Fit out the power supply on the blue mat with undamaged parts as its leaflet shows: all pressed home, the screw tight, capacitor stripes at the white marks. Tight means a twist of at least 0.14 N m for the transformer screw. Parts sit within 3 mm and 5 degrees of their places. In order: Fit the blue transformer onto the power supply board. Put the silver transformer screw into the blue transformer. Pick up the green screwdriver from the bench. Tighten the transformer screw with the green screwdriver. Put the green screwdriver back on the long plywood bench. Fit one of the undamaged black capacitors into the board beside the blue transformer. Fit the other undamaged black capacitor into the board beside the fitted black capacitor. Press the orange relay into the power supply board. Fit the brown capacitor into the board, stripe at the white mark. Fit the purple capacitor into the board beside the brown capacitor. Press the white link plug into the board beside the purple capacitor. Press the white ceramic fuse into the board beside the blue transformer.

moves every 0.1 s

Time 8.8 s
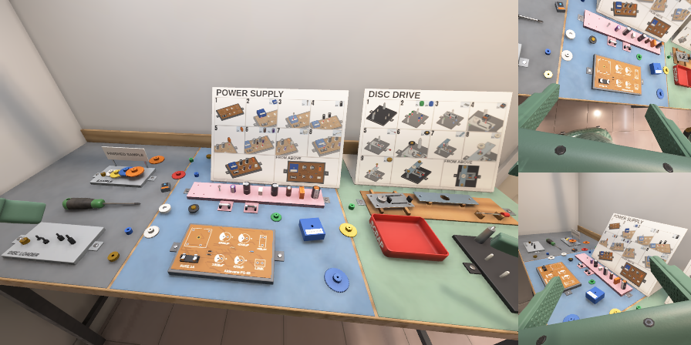C536 R575541297428507569564468570110e599606245 L431542291543572554590465476110e363551233 E498537

hold
B501504499
B505514495
B510527490
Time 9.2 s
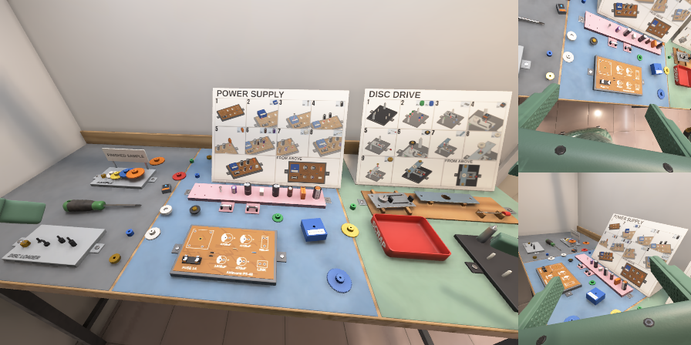C536 R575541297428507569564468570110e599606246 L431542291542573554591465476110e364552233 E498537

R497499501 L497501501 B515539485
B518548482
B520554481
B520555480
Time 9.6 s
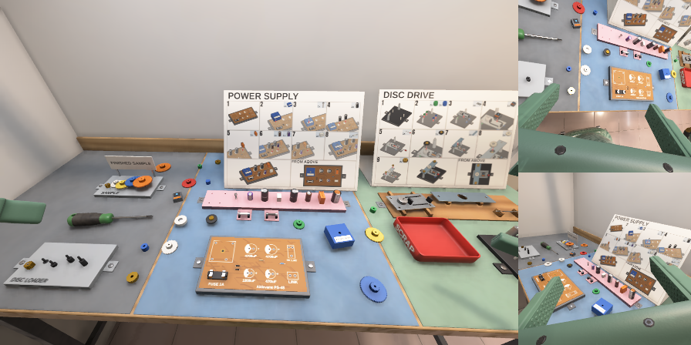C536 R575541297428507569564468570110e602606245 L431542291543573554590465476110e366551231 E498537

B519552481
B517546483
B514537486
B509526491
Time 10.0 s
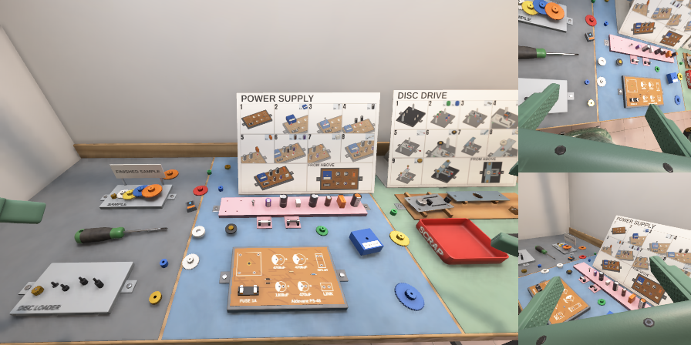C536 R575541297428507569564468570110e601606245 L431542291543572554590464476110e365551232 E498537

B504512496
hold
hold
hold
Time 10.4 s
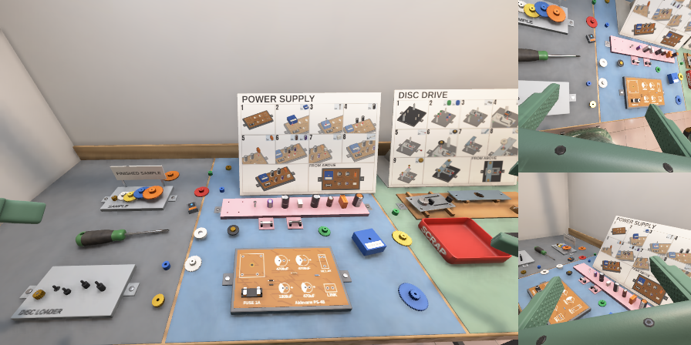C536 R575541297428507569564468570110e599606245 L431542291543573554590465476110e363551233 E498537

hold
hold
hold
hold
hold
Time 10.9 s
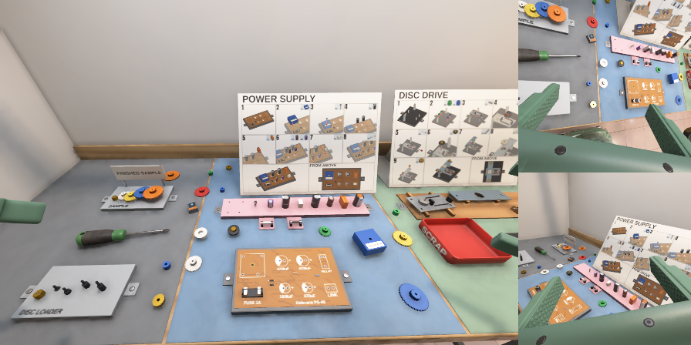C536 R575541297428507569564468570110e599606245 L431542291543573554590465476110e363551233 E498537

R500498499e503498495 L500498499
R500492498e510492481 L500492498e499491496
R500484498501500500500e516482470 L500485498501500500500e499481491
R500477497e518473469 L500478498e499472488
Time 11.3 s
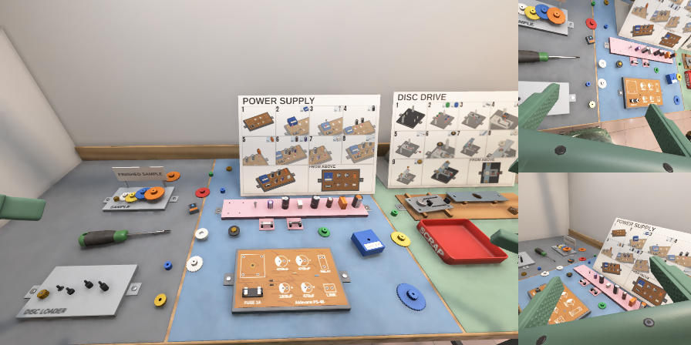C536 R575540298428507569564468570110e603605240 L431541292543572554590465476110e363550233 E498537

R500473498e519468473 L500473498e498465487
R500475500e515469478 L500474499e499465488
R501478500e511472482 L500477500e499469490
R501480500e508475484 L500480500e500473491
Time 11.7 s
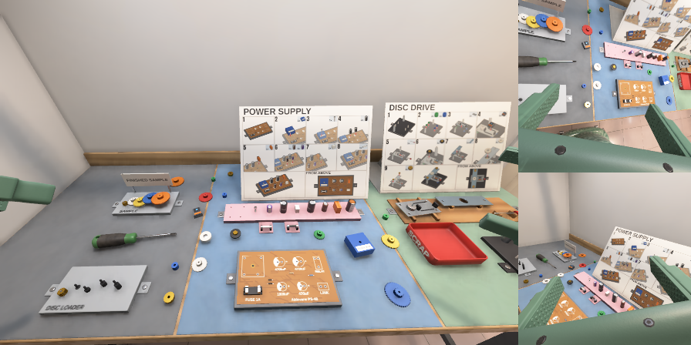C536 R575539302428507569564468570110e610601235 L431540297543572554590465476110e362544232 E498537

R500481500e507475485 L500481500e500473491
R500482500e507475485 L500482500e500473491
R500482500e508474485 L500482501e500472491
R500484501e508474484 L500484501e500475492
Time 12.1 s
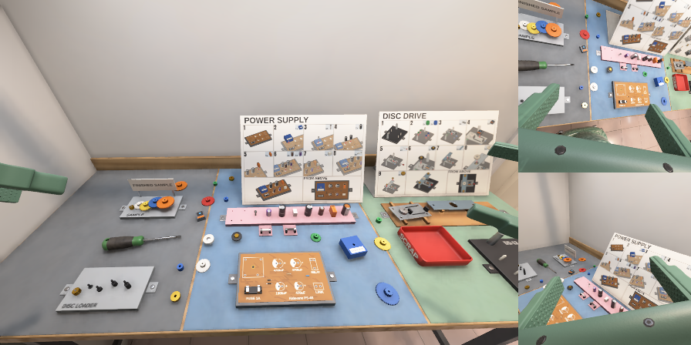C536 R575540306428507569564468570110e614598232 L431540301543572554590465476110e362541232 E498537

R500490501499500500500e505477482 L500490501500500500500e500483495
R500497501e503487487 L500497501499500500500e500493499
Re502496495 Le500499501
hold
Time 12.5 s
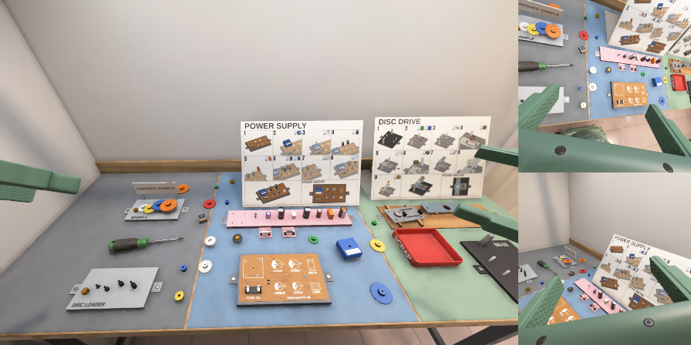C536 R575542309428507569564468570110e615597229 L431543303543573554590465476110e362541233 E498537

hold
hold
E497506
R500499500 E487526
